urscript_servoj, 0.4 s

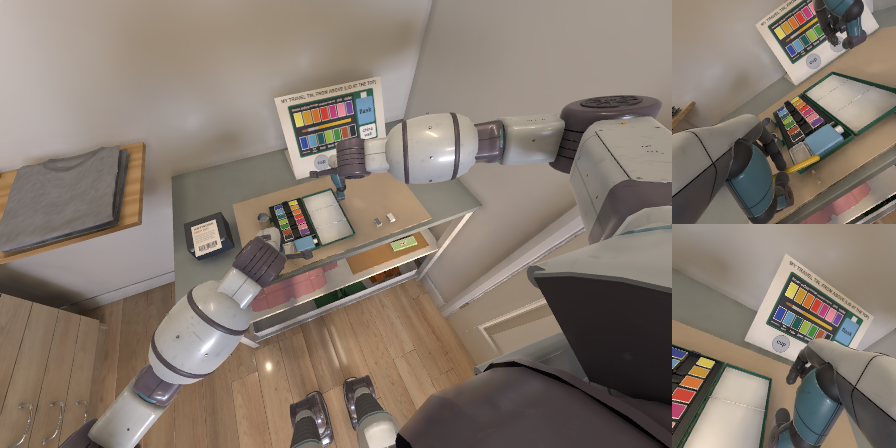R joints 78 52 -97 114 31 -69 87, 633 -201 112, 0 -1 -100, 98 -18 0, 26, tips 24 26 133, 25 90 135, 9 55 92. L joints 19 29 -48 126 -3 -89 56, 468 46 49, 0 0 -100, -100 -5 0, 0, tips 24 -45 133, 27 -68 136, 9 -54 85. Torso joints 565. Camera 99 -22 733, 53 -17 -83, -31 -95 0
servoj([1.3558, 0.9116, -1.6916, 1.9839, 0.5331, -1.2095, 1.5269]) # right
rq_move(199) # right
set_thumb([0.024, 0.026, 0.133]) # right
set_index([0.025, 0.090, 0.135]) # right
set_middle([0.009, 0.055, 0.092]) # right
servoj([0.3322, 0.5035, -0.8398, 2.1935, -0.0497, -1.5595, 0.9826]) # left
rq_move(255) # left
set_thumb([0.024, -0.045, 0.133]) # left
set_index([0.027, -0.068, 0.136]) # left
set_middle([0.009, -0.054, 0.085]) # left
set_torso([0.565])

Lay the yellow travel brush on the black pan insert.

servoj([1.3552, 0.9123, -1.6918, 1.9839, 0.5332, -1.2085, 1.5268]) # right
set_thumb([0.025, 0.026, 0.133]) # right
set_index([0.024, 0.090, 0.135]) # right
set_middle([0.009, 0.055, 0.093]) # right
servoj([0.5367, 0.5897, -0.8822, 2.0783, 0.3842, -1.2636, 0.5476]) # left
set_thumb([0.025, -0.049, 0.132]) # left
set_index([0.028, -0.063, 0.133]) # left
set_middle([0.009, -0.054, 0.079]) # left
